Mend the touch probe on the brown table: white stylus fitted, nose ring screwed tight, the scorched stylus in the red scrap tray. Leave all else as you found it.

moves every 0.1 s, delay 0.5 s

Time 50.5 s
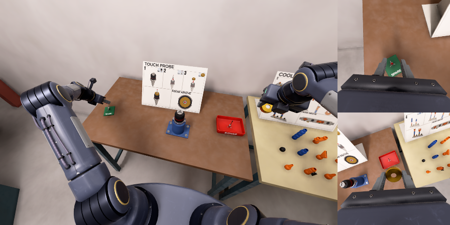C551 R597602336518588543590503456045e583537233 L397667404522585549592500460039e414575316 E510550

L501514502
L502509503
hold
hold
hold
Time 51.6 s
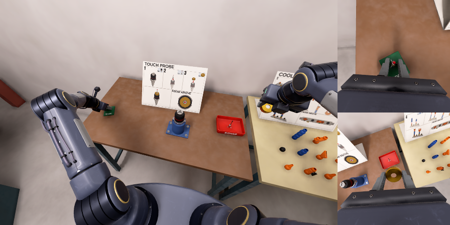C551 R597601336518588543590503456045e583537233 L397683405521584549592500460023e410585320 E510550

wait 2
L500492499
L501484499
L508472496500501500500
L517465493500502500500
L530467489500503500500
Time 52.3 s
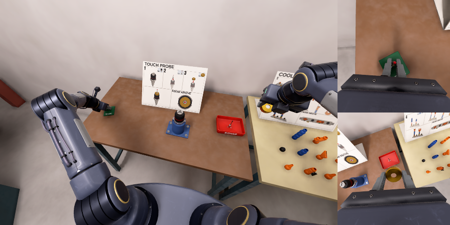C551 R597601336518588543590503456045e583537233 L397683405521584549592500460012e410585320 E510550

L543475485500504500500
L550479483500505500500
L550480482499505500500
L550481482499504500500
L551481482500504500500
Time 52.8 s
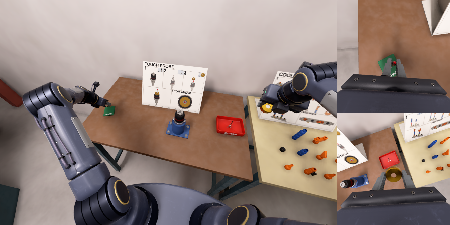C551 R597601336519588543590503456045e583537233 L401671403522584549591500459012e413577317 E510550

L551481482500505500500
L549481482500505500500
L551481482500505499500
L551481482500505499500
L550481482500504500500
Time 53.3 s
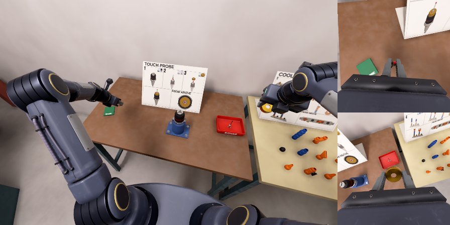C551 R597602336519588543590503456045e583537233 L428661395526585547588500452012e423561310 E510550

L551481482500504500500
L550481482500505500500e517488487
L549481482500505500500
L550481482500505500500
L549482482500504499500
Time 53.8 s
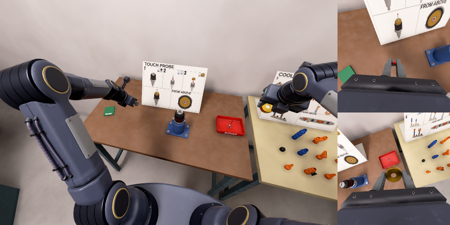C551 R596602336519588543590503456045e583537233 L455651386530584545583500444012e433550302 E510550

L550482482500504499500
L550481482500505500500
L550481482500505500500
L548483482500504500500
L545492483500504500500
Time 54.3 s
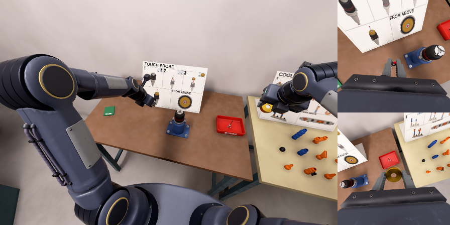C551 R596602336518588543590503456045e583537233 L482641377533584542578500438012e444542295 E510550

L539502486500504499500
L523512492
L507518497
L499516498500500500500
L498510499
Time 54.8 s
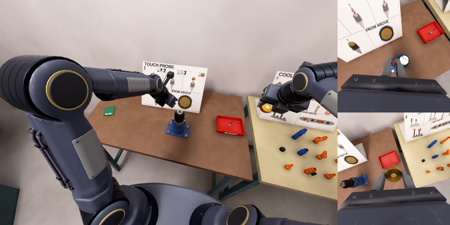C551 R596602336518588543590503456045e582537233 L509632368537584539573500432012e455538288 E510550

hold
hold
hold
hold
hold
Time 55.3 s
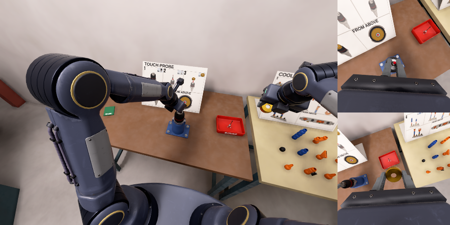C551 R596602336518588543590503456045e582537233 L517639366538584538571500430012e462540291 E510550

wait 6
L499500499
L498500499
hold
hold
hold
hold
L499501499
hold
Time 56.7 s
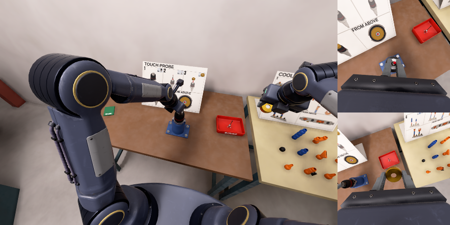C551 R596602336518588543590503456045e582537233 L517640366538584538571500430012e462540292 E510550

L499501499
L499501499
hold
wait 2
L500500499
hold
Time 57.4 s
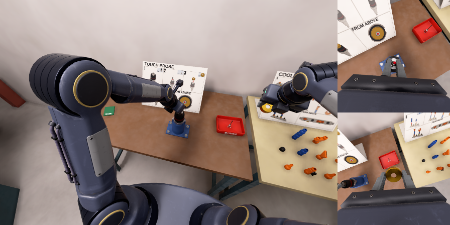C551 R596602336518588543590503456045e582537233 L517640366538584538571500430012e462540292 E510550

L500501499
hold
L500502499
L500503499
L499499499
hold
hold
L500499499
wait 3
L500499499
